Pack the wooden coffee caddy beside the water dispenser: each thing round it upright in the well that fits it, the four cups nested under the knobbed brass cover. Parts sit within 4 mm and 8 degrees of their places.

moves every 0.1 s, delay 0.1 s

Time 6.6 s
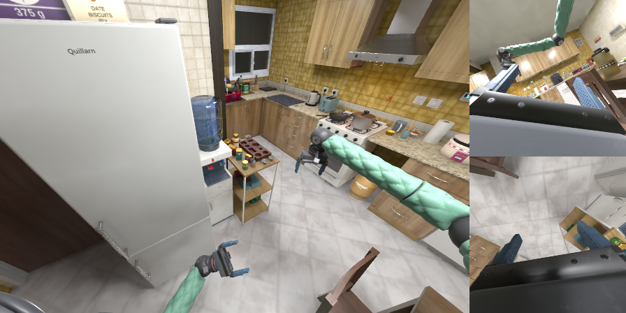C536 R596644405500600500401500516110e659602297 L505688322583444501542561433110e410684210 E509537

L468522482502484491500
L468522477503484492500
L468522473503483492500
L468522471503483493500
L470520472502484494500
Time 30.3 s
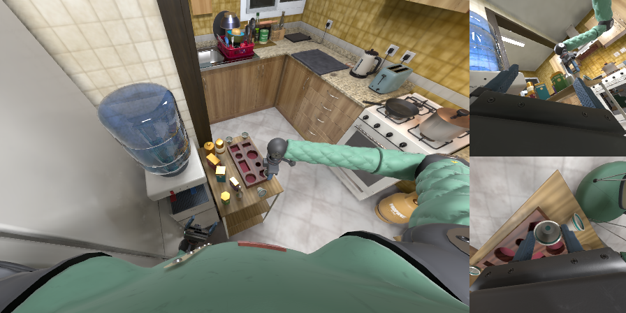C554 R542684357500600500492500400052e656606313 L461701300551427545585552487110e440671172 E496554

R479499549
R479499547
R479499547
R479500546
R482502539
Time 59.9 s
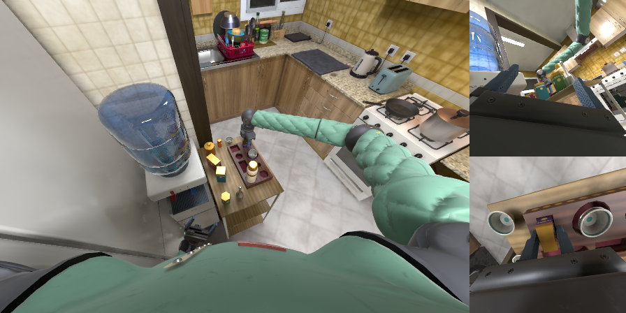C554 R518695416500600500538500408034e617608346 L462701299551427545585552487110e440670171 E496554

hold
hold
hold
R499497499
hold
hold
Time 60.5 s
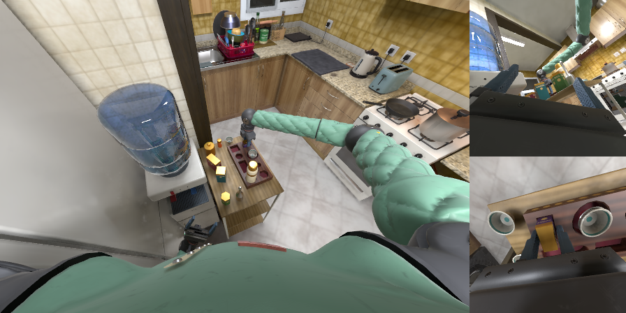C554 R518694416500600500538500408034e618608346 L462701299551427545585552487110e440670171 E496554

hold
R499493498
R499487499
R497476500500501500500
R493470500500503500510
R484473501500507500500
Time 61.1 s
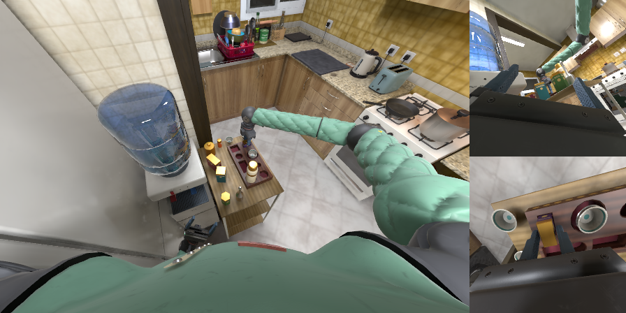C554 R517691416500600500538500408034e618606346 L462701299551427545585552487110e440670171 E496554

R474482502500511500500
R465490503500515500500
R462496504500517499500e466507513
R461500503500518499500e464508512
R460501503500518500500e463509511
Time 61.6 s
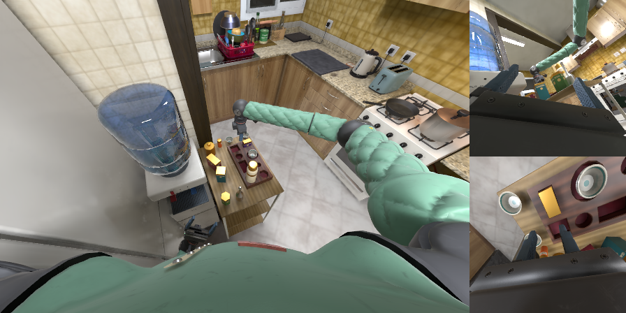C554 R504681418500600500518500402044e609606351 L462701299551427545585552487110e440670171 E496554

R460501503500519500500
R461501503501518500500
R461500503501518500500
R462501504501517500500
R467502504500515500500
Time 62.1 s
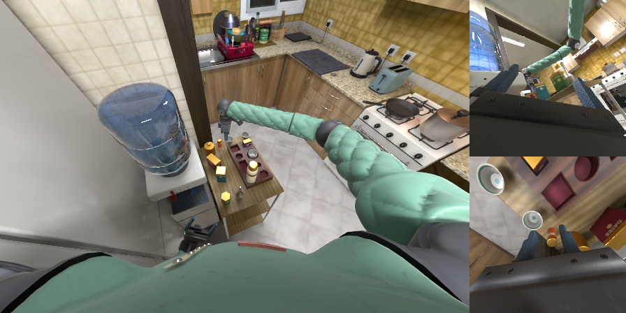C554 R484683420500600500484500401044e591611356 L462701299551427545585551487110e441670171 E496554

R476504502500512500500
R486504501
R494503500501503500500
R499501499
hold
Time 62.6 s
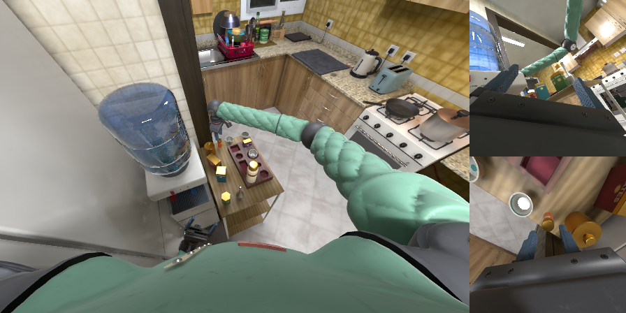C554 R473685422500600500467500406044e580614357 L462701299551427545585551487110e441670170 E496554

hold
hold
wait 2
R501499500
hold
hold
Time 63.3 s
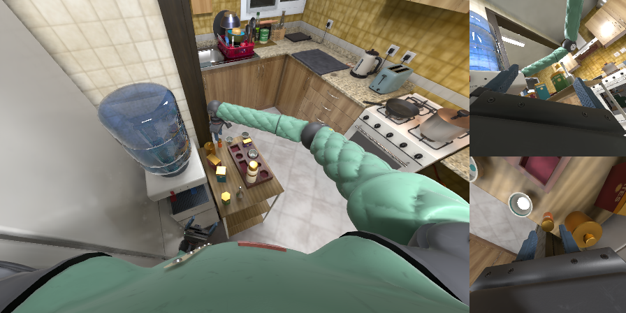C554 R473685422500600500467500406044e580614357 L462701299551427545585551487110e441670171 E496554

R501498499
hold
R501499499
R500504499
R500511498
R500519498e493506498
R501523499e492507497
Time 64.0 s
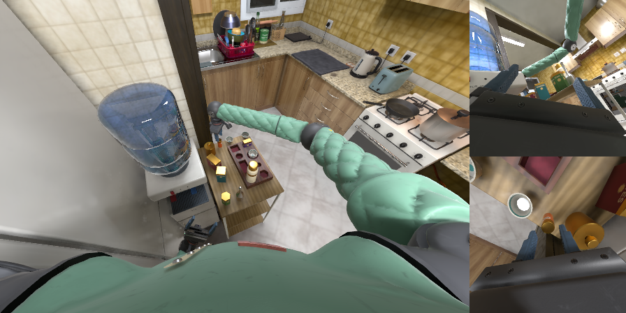C554 R473688422500600500467500406044e579615356 L462701299551427545585551487110e441670171 E496554

R501519499e492507497
R500511499500500501500
R500503500
R500500499
hold
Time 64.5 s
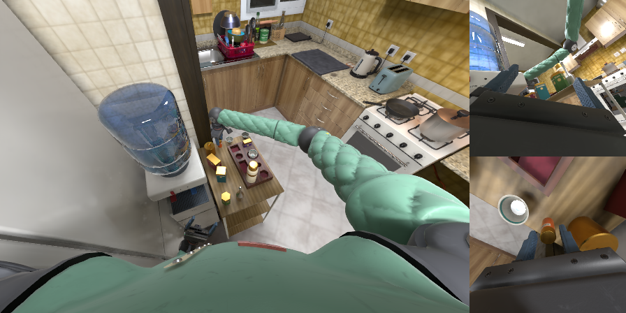C554 R473696422500600500467500406044e578618355 L462701299551427545585551487110e441670171 E496554

R500498499500500500460
R500498499500500500460
R500499499500500500460
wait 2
R501499499
hold
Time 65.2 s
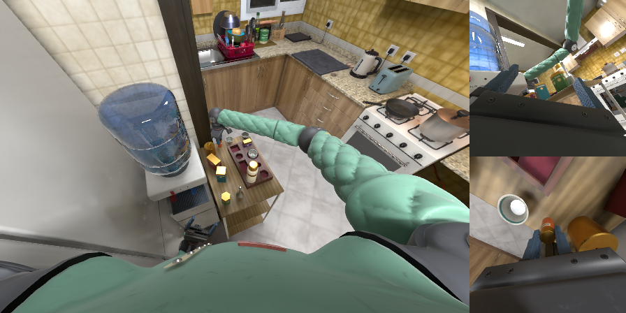C554 R473696422500600500467500406027e578618355 L462701299551427545585551487110e441670171 E496554

hold
R500499499
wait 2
R501494499
R502487498
R507477494500501500500
R515470488500502500500
R525471482500503500500
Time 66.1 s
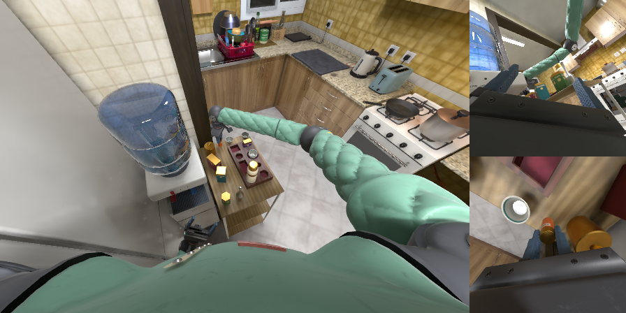C554 R474692421500600500466500406027e581617355 L462701299551427545585551487110e441670170 E496554

R533477476500504500500
R539485472500505500500e544496489
R543490469499505500500
R543493469499505500500
R542494469499505500500
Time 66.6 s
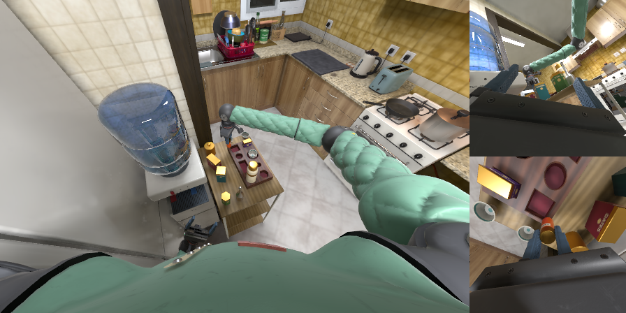C554 R491682409500600501460500409027e602614350 L462701299551427545585552487110e441670171 E496554

R542493468500505500500
R541493469500505499500
R543495468499506499500
R542496469499506500500
R541499470500505500500e540492474
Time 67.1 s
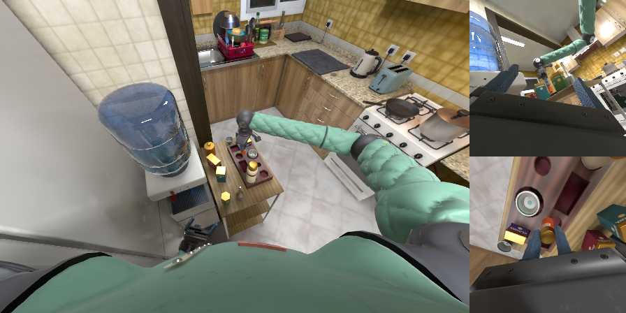C554 R513679393500600500451500413027e626613338 L462701299551427545585552487110e440670171 E496554

R540502470500504500500
R534506474500504500500
R525509480499503500500
R514507488499502499500
R505504495
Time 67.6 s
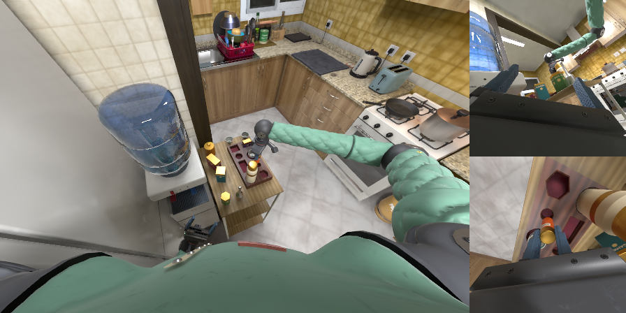C554 R531681379499600500444500417027e643611325 L461701300551427545585552487110e440670172 E496554

R501502498
hold
hold
hold
hold
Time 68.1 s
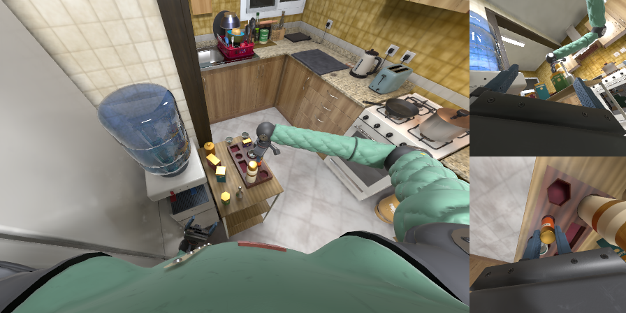C554 R533683378500600500444500417027e645611323 L461701300551427545585552487110e440670171 E496554

hold
R498498499
hold
R498498499
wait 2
R499501499
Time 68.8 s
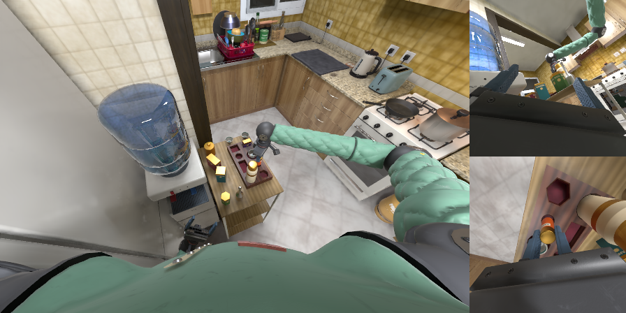C554 R533683378500600500444500417027e644611323 L461701300551427545585552487110e440670171 E496554

R499504499
R498507499501500500500
R498508499
R499510499
R499512499
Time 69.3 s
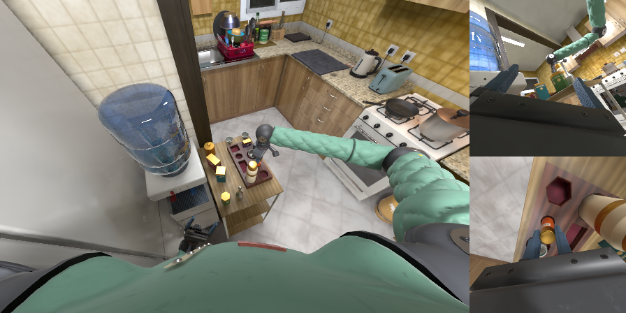C554 R533687378500600500444500417027e644612323 L461701300551427545585552487110e440670171 E496554

R499513499
R499514499
R499512499
R499507499500500500510
R499502499500500500508
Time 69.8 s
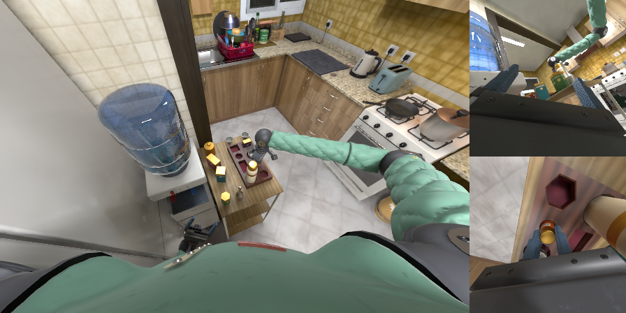C554 R533693378500600500444500417027e642615322 L461701300551427545585552487110e440670171 E496554

hold
hold
hold
hold
R500491499
R499483499
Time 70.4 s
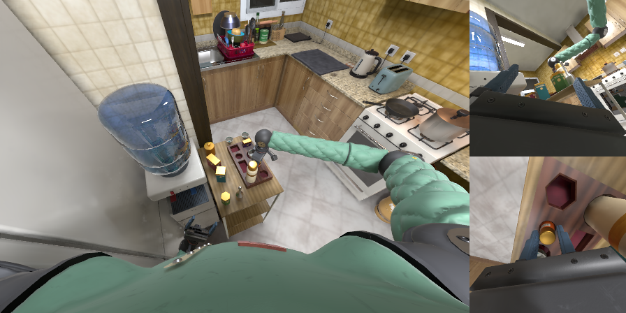C554 R533694378500600500444500417035e642616322 L461701300551427545585552487110e440670171 E496554

R498469497500501500500e505488505
R497457494500502500506e506484507
R494448491500504500500e505484507
R492444488500506500500e503485507
R490447484500507500500
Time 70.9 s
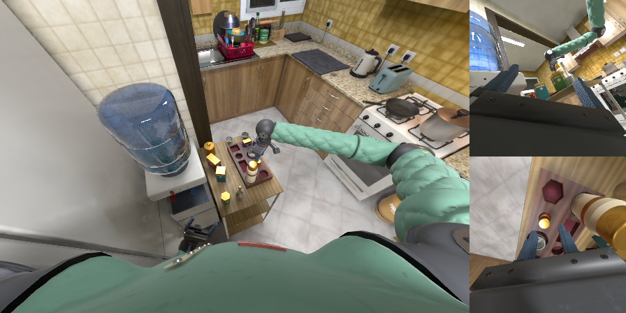C554 R531674376500600500440500420041e645609324 L461701300551427545585552487110e440670171 E496554

R489452481500508500500
R485465474499511500500
R480478468499515500500
R476489461500518500500
R474496458500519499500
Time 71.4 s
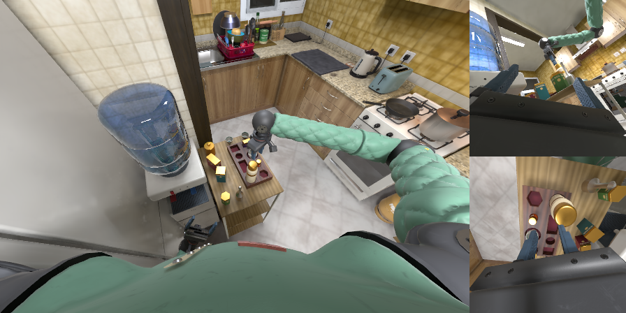C554 R524656363499600501425500434041e644607327 L461701300551427545585552487110e440670171 E496554

R474500456500520500500
R474501457500520500500e481523501
R474507456499520500500e478526499
R474513458499519500500e477529496
R477519462500517500500
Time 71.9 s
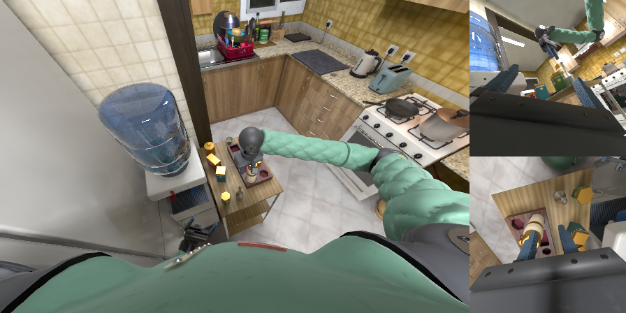C554 R511658341500600500407500464041e635619327 L462701300551427545585552487110e440671171 E496554

R481521470500514500500
R488516480500509500500
R495509491500504500500
R498503497
hold
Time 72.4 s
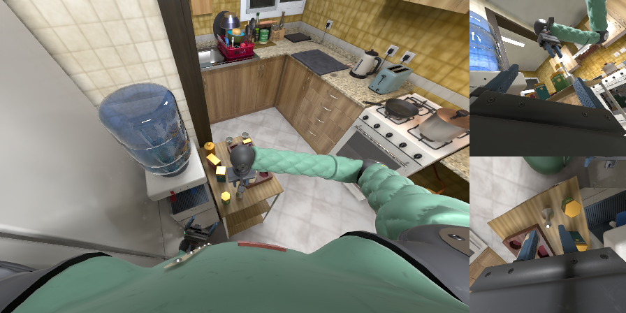C554 R504666331500600500402500482041e627631323 L462701300551427545585552487110e440671172 E496554

R499499499
hold
R499500499
R499504499
R500511499
R500520499
R499527499
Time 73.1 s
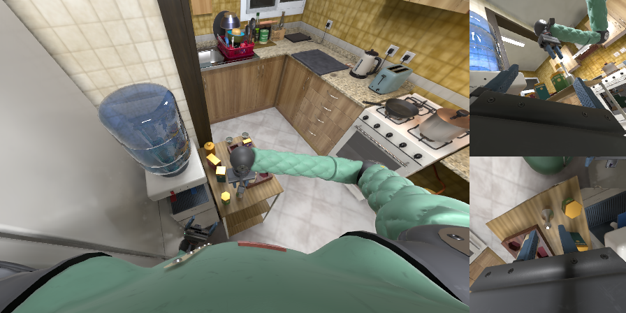C554 R504669331500600500402500481041e627631322 L462701300551427545585552487110e440671172 E496554

R499531498
R499528499
R499521499e501504496
R499512499
R500505500
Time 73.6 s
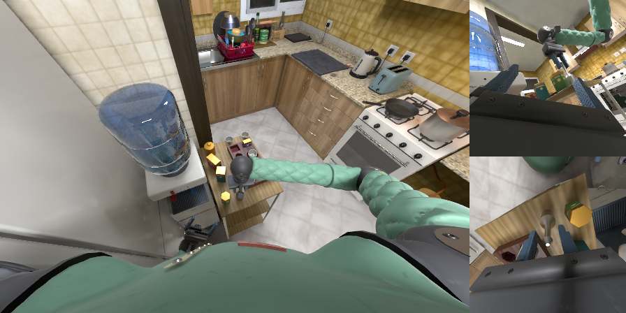C554 R504683330500600500402500481041e628635318 L462701300551427545585552487110e440671172 E496554

hold
R499499499
R499499498500500500460
hold
R499498499
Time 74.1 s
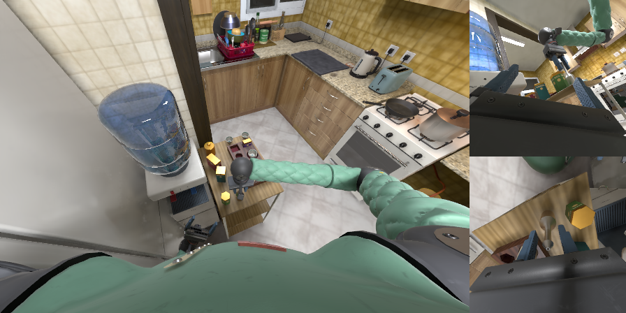C554 R504685330500600500402500481037e628635318 L462701300551427545585552487110e440670172 E496554

hold
hold
hold
R499494500
R499488502
R499480509
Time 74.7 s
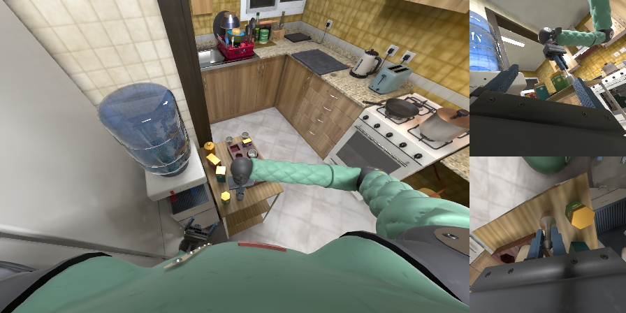C554 R504684330500600500402500481016e628635318 L462701300551427545585552487110e440670172 E496554

R499475519
R499476531
R499478541
R500484546e496484518
R500487550e495484519
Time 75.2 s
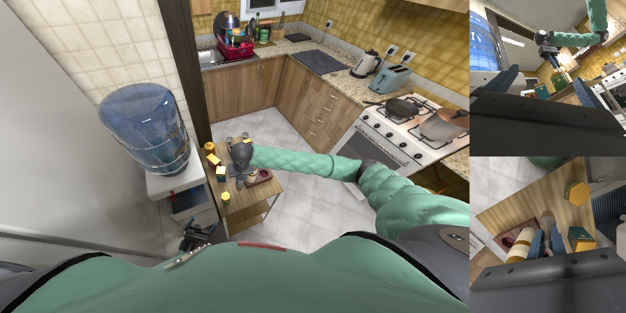C554 R504674343500600500402500481016e627630324 L462701300551427545585552487110e440670172 E496554

R500492550e494486517
R499494549e492489515
R499495549e491490515
R499495549e489491515
R500495550e488491516
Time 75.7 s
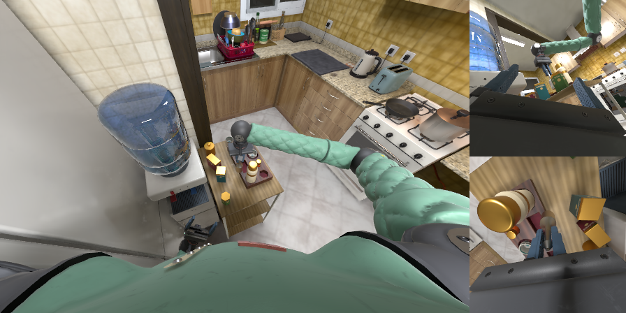C554 R504671369500600500402500481016e624623332 L462701300551427545585552487110e440670171 E496554

R499495548e487491515
R500498540e488493513
R499500531e490495510
R499502518501500500500
R499501507
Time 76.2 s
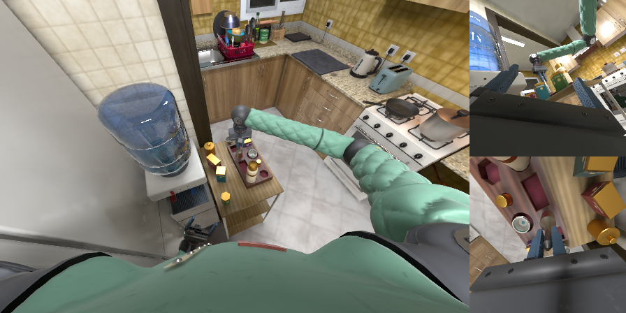C554 R505670391500600500402500481016e618619338 L462701299551427545585552487110e440670171 E496554

hold
hold
hold
hold
R499500499
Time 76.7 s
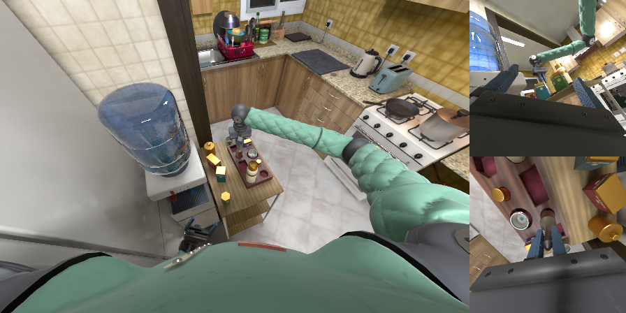C554 R505671394500600500402500481016e618619339 L462701299551427545585552487110e440670171 E496554

R499503499
R500506498
R500508498
R500509499
R499511499
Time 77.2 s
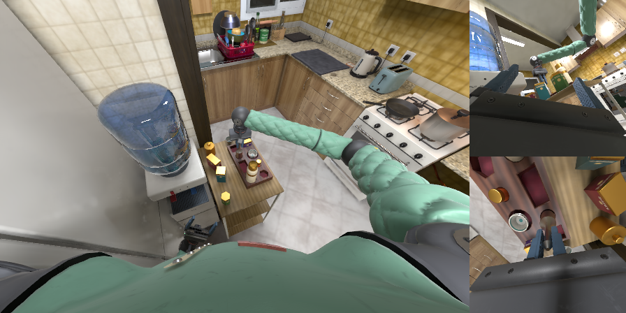C554 R505674393500600500402500481016e618620338 L462701299551427545585552487110e440670171 E496554

R499513499
R499514499
R499510499
R499506499500500500510
R500501499500500500508
